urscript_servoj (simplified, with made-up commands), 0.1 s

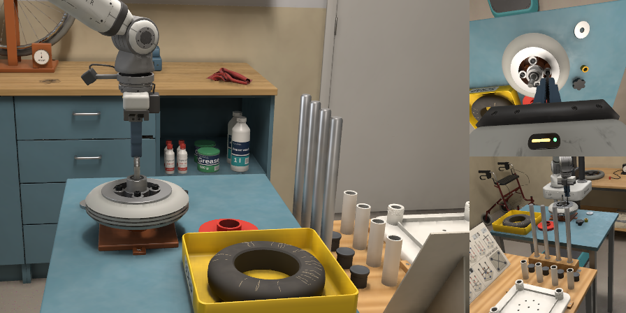R joints -29 28 94 0 58 30, 547 271 164, 0 0 -100, 2 100 0, 5. Torso joints 489. Base. Camera 511 -932 534, 18 94 -30, 98 -18 4
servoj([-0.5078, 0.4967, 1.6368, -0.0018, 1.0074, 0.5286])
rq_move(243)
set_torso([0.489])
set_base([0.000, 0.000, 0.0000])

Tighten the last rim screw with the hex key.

servoj([-0.5065, 0.4950, 1.6375, -0.0017, 1.0088, 0.6580])
rq_move(255)
